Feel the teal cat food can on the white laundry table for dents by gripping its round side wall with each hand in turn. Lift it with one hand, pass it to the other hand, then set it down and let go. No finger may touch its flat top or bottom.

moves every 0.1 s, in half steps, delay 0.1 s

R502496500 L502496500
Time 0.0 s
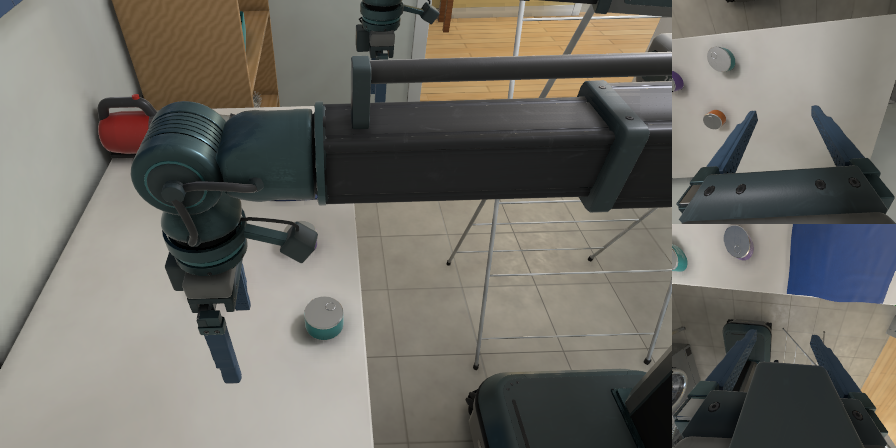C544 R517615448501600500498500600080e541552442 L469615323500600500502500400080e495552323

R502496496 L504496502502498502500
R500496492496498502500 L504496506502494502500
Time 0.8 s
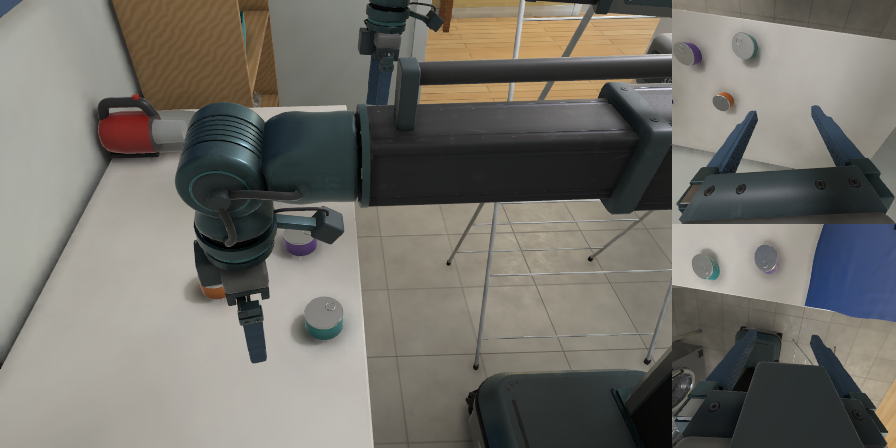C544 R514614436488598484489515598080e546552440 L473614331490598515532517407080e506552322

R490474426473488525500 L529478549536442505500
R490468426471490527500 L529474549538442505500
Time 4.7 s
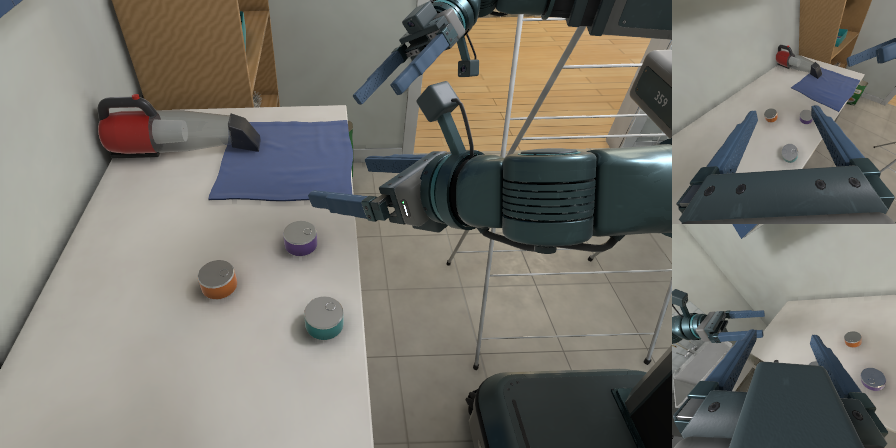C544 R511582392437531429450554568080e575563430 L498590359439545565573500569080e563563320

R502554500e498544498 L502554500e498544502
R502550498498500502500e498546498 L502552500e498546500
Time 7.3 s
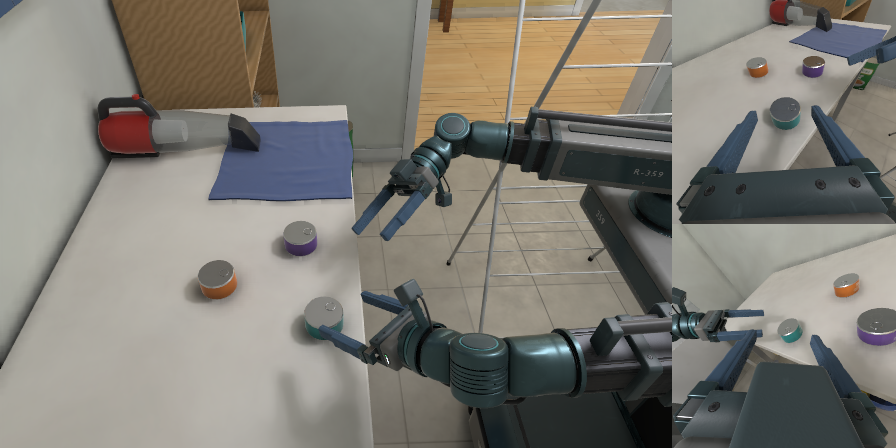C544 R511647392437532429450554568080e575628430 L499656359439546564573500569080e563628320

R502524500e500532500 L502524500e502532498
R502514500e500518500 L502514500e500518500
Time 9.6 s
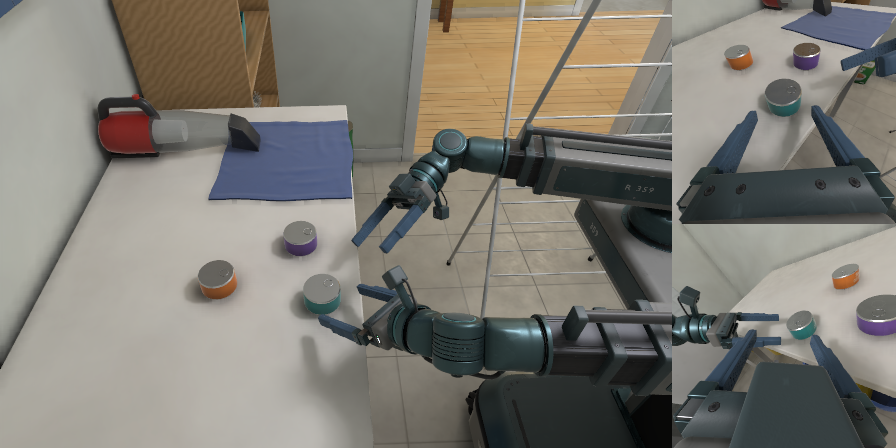C544 R511653392437531429450554568080e575633430 L495666374442553561572500569080e558633333

L467518537492500492500
L475512529494500494500
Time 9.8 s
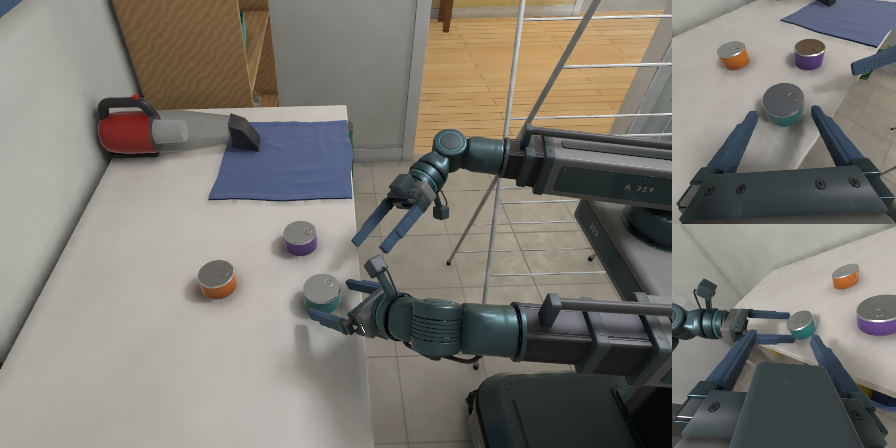C544 R511653392437531429450554568080e575633430 L491669378443557560572500569080e553633338

L480508522496500496460
L488506514496500496460
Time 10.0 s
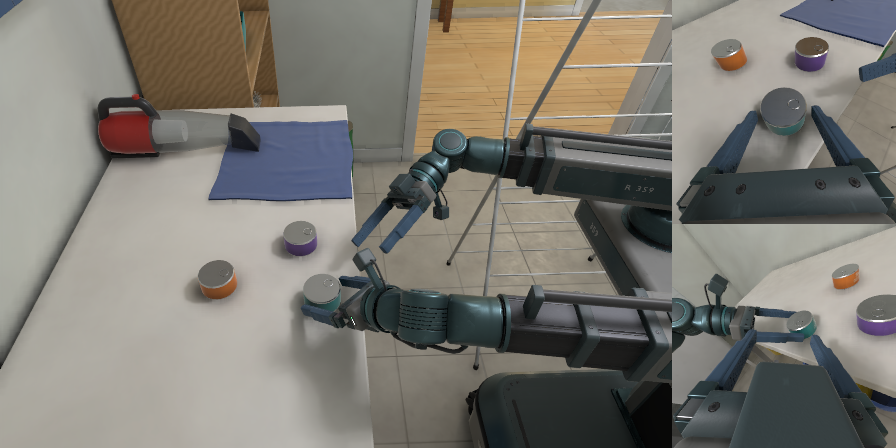C544 R511653392437531429450554568080e575633430 L489670381444559559572500569080e550633340

L494502508498500498460
R502496498 L498498502500502500460
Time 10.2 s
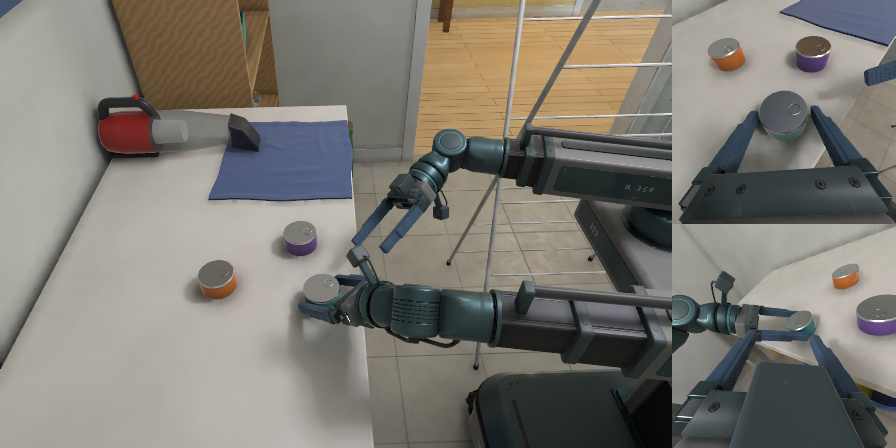C544 R511653392437531429450554568080e575633430 L488671382445560558572500569066e548633342

L500498500500500500460
L502498500500500500490
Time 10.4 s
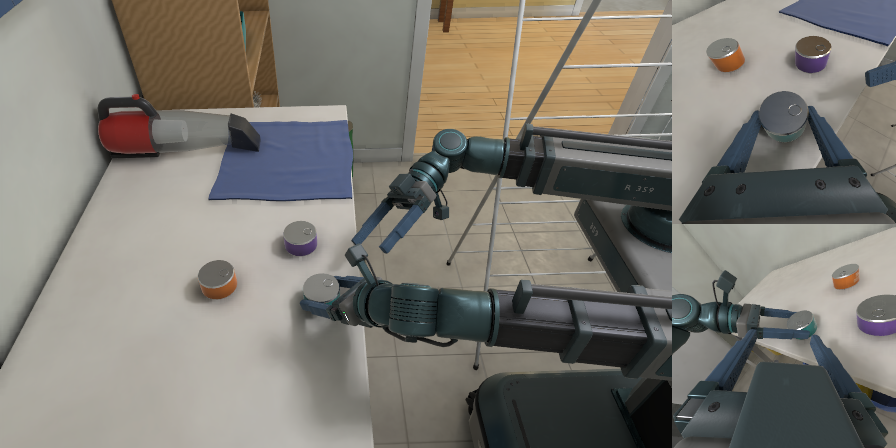C544 R511652391437531429450554568080e575633430 L488671382445560558573500569065e548633342

L502498500500500500490
R502498500 L502498500500500500490
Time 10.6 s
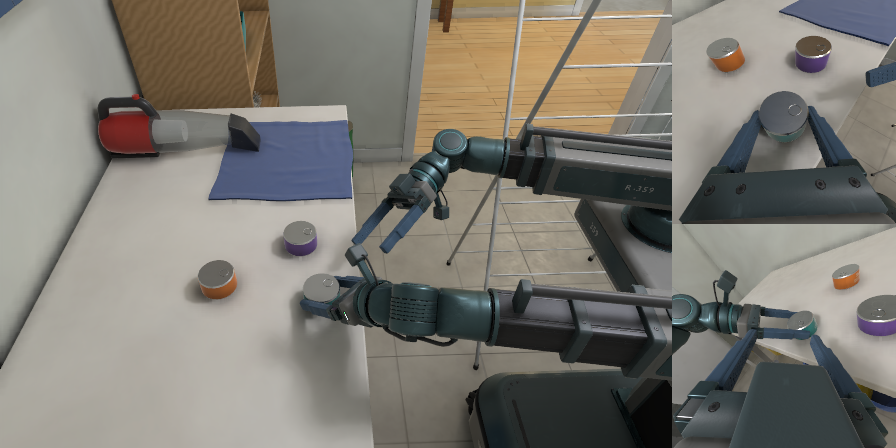C544 R511653391437531429450554568080e575633430 L488671382445560558573500569065e548633342

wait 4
R502494500 L502494498
R502482500e500486500 L502484498e498486498
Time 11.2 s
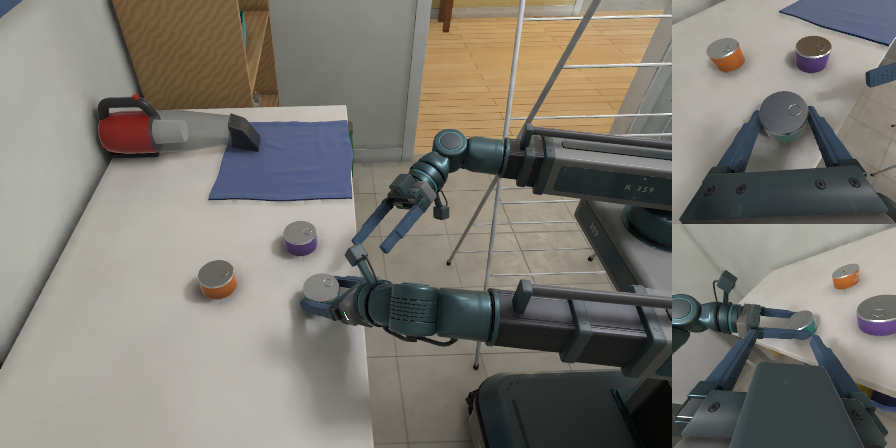C544 R511652391437531429450554568080e575633430 L488671382445560558573500569065e548633342

R502468500e500470500 L502468500e498470500
R502454500e500460500 L502452500e500460498
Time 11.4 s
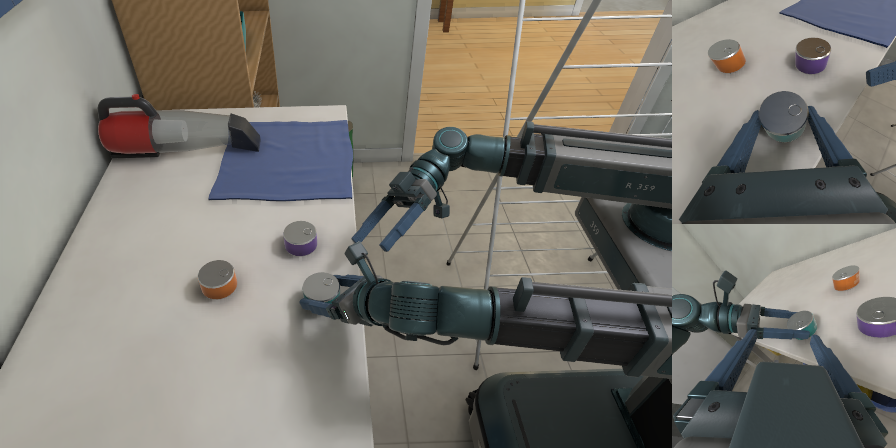C544 R511650392437531429450554568080e575630430 L488668382445560558573500569065e548630342

R502442500e500456502 L502440500e502456496
R502440500e500454502 L502438500e504454496
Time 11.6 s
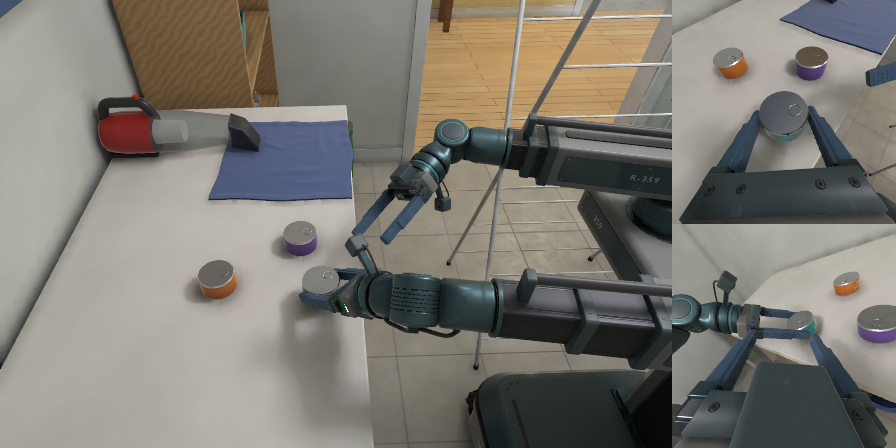C544 R511644392437530429450554567080e575625431 L488662382445559559573500569065e548625341

R502444498e500454500 L502442500e502454498
R502446498e500454500 L500444500e500454498
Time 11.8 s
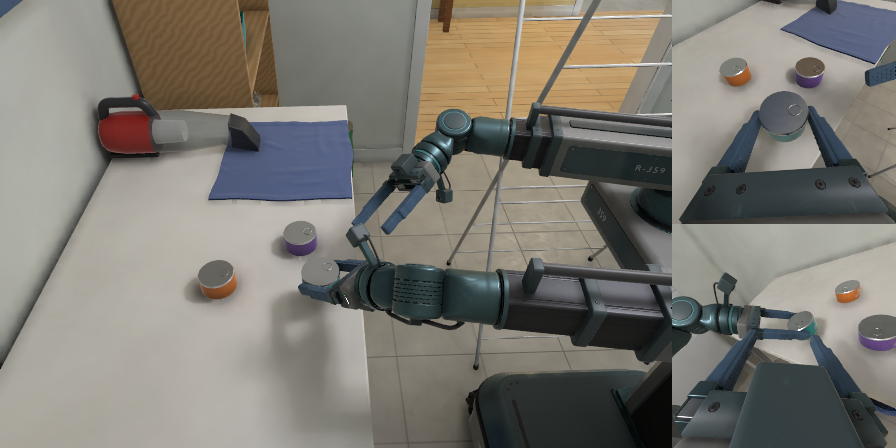C544 R511639392437529429449554567080e575620431 L488657382444559559573500569065e549620341

R502444500e500456500 L502444498e500456498
R502444500e500456502 L502444498e500456498
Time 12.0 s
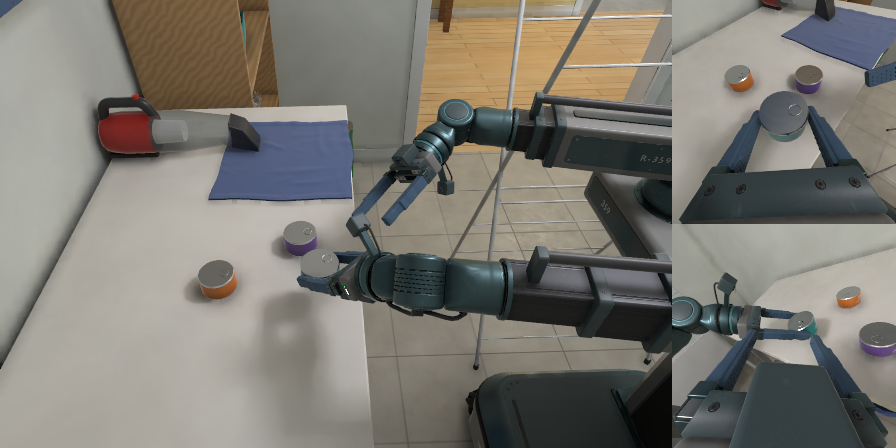C544 R511634391436529428449554567080e575615431 L488652382444558559573500569065e549615341

R502446500e500456500 L502444500e500456498
R502452500e500456500 L502450500e498456500
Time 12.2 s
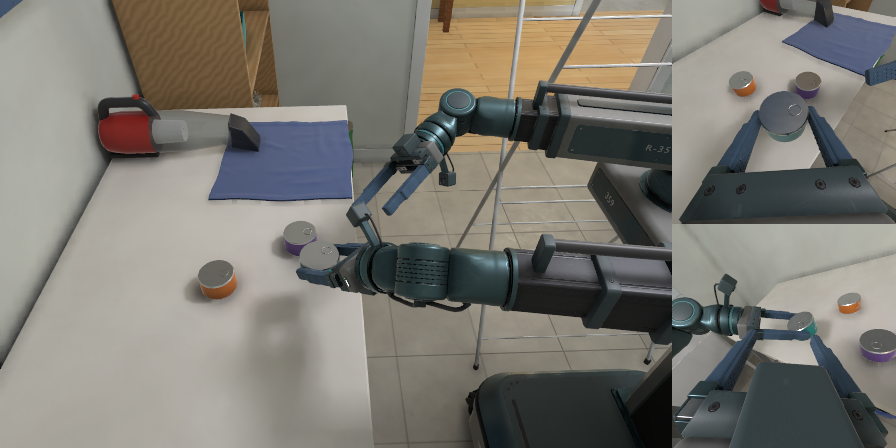C544 R511628391436529428449554567080e575610431 L488647382444558559573500569065e549610341

R502460500e498456498 L502458500e496456504
R502474498e498470498 L502474500e496470502
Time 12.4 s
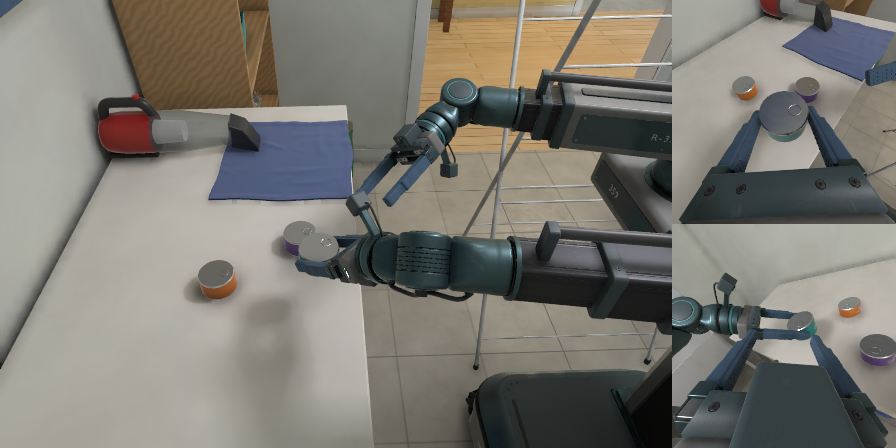C544 R511624392437530429450554568080e575605430 L488643382445559558573500569065e548605341

hold
hold
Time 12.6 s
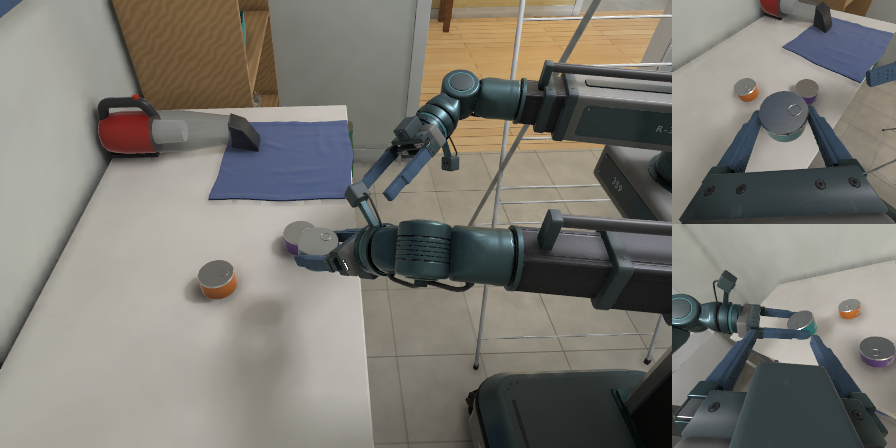C544 R511623391437531429450554568080e575604430 L488641382445560558573500569065e548604342

hold
hold
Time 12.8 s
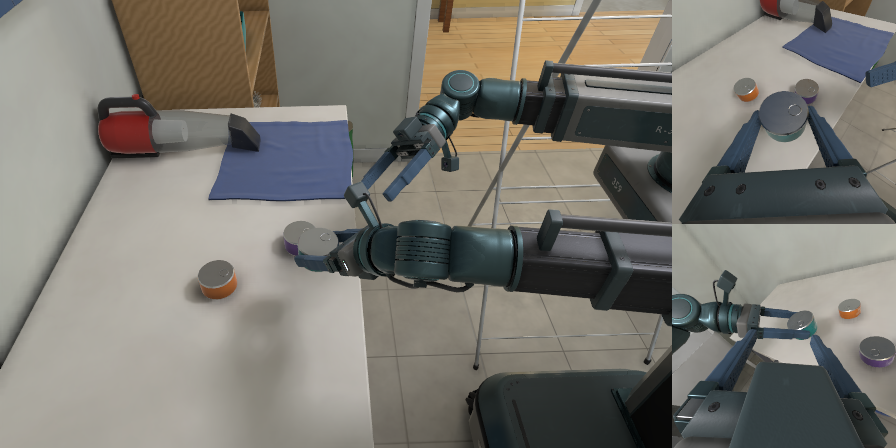C544 R511623391437531429450554568080e575604430 L488642382445560558573500569065e548604342

R500500500 L502498500498504504500
R498504498502500498500 L502500500492508506500
